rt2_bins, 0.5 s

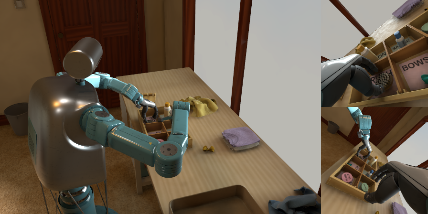R 481 -185 166, 8 16 -98, 49 85 18, 46, tips 15 16 125, 21 77 125, 4 77 125. L 508 109 61, 0 0 -100, -100 -4 0, 43, tips 15 -18 124, 24 -76 126, 6 -75 125. Base. Camera -160 -1143 915, 45 75 -48, 85 -53 -3

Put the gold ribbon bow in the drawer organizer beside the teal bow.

0 213 90 106 128 128 126 169 129 131 128 128 124 128 128 125 128 129 150 182 126 112 82 140 128 128 128 128 128 128 128 128 128 128 128 128
